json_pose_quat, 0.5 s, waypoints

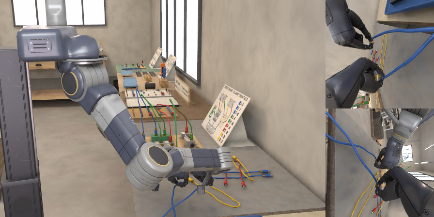R 505 -124 947, 52 37 -77, -50 86 8, 1, tips 13 36 124, 16 60 126, 6 45 63, -10 43 56, -22 42 51. L 436 -23 910, 25 57 -78, -95 31 -8, 0, tips 9 -38 123, 24 -57 125, 7 -44 70, -9 -40 62, -21 -39 55. Base. Camera -34 -1192 1524, 32 92 -25, 94 -33 -1
{"right": {"position": [0.505, -0.124, 0.947], "rotation": [0.315, -0.229, 0.913, 0.124], "gripper": 0.001, "thumb": [0.013, 0.036, 0.124], "index": [0.016, 0.060, 0.126], "middle": [0.006, 0.045, 0.063], "ring": [-0.010, 0.043, 0.056], "little": [-0.022, 0.042, 0.051]}, "left": {"position": [0.436, -0.023, 0.910], "rotation": [0.289, -0.564, 0.756, 0.163], "gripper": 0.000, "thumb": [0.009, -0.038, 0.123], "index": [0.024, -0.057, 0.125], "middle": [0.007, -0.044, 0.070], "ring": [-0.009, -0.040, 0.062], "little": [-0.021, -0.039, 0.055]}, "base": [0.000, 0.000, 0.000]}

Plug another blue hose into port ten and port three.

{"right": {"position": [0.495, -0.152, 1.027], "rotation": [0.174, 0.042, 0.983, 0.028], "gripper": 0.000, "thumb": [0.015, 0.057, 0.117], "index": [0.020, 0.039, 0.117], "ring": [-0.011, 0.043, 0.055]}, "left": {"position": [0.459, 0.011, 1.030], "rotation": [0.120, -0.689, 0.711, 0.077], "thumb": [0.020, -0.065, 0.111], "index": [0.021, -0.031, 0.111], "middle": [0.007, -0.044, 0.064], "ring": [-0.010, -0.041, 0.057], "little": [-0.021, -0.040, 0.052]}}
